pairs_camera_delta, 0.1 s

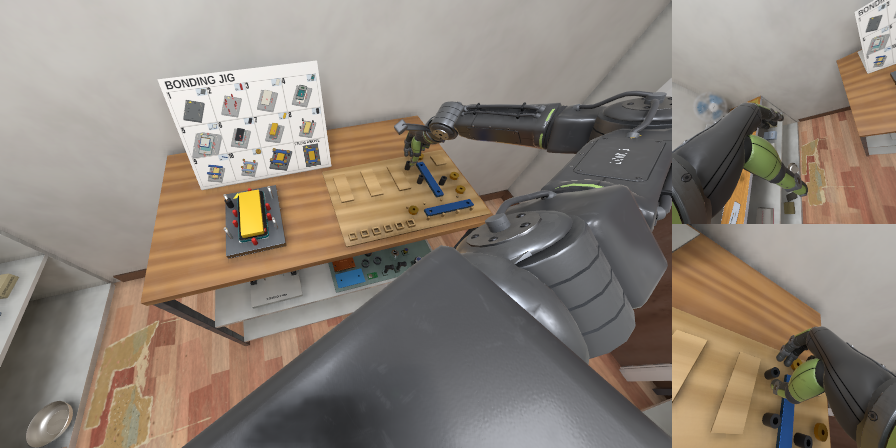R 237 -211 773, 0 56 83, -3 -83 56, 28, tips 15 25 124, 23 68 125, 6 68 125, -10 40 66, -22 39 59. L -523 44 94, 0 56 83, 60 67 -45, 96, tips 15 12 123, 21 -106 124, 4 -106 125, -13 -107 122, -28 -104 102. Base. Head -37 56. Camera 581, 0 -56 -83

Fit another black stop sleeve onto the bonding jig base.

R: position x=+0 y=+6 z=+10 thumb thumb_x=+0 thumb_y=+0 thumb_z=+0 index index_x=+0 index_y=+0 index_z=+0 middle middle_x=+0 middle_y=+1 middle_z=+0 ring ring_x=+0 ring_y=+0 ring_z=+0 little little_x=+0 little_y=+0 little_z=+0 | L: position x=+0 y=+0 z=+0 rotation rx=+0.0 ry=+0.0 rz=+0.0 | base forward=+0 left=+0 turn_left=+0.0
